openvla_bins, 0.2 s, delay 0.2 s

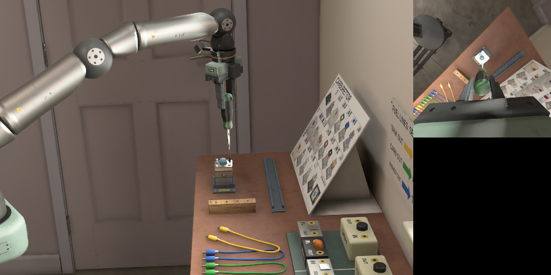R 53 -97 1905, 6 93 36, 61 -32 72, 33. Base. Camera 845, -5 -93 -35

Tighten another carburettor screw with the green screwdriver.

129 128 127 122 43 95 63 128 128 128
